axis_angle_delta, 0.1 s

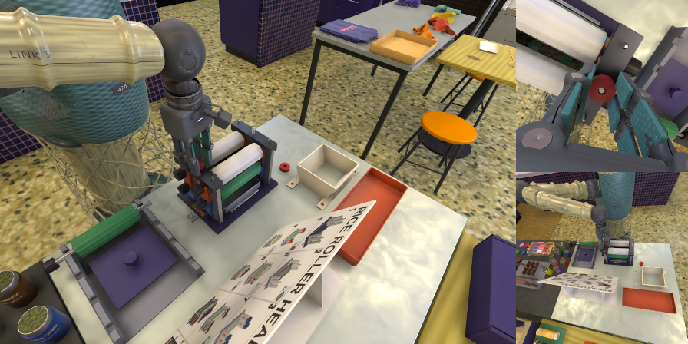R 610 -134 1036, 0 0 -100, -4 -100 0, 28. Base. Camera 914 -418 1432, -32 60 -73, 86 51 5

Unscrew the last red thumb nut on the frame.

position: 0.0 0.0 -0.1; rotation: 0.00 0.00 1.00 24.5; gripper: 3.8
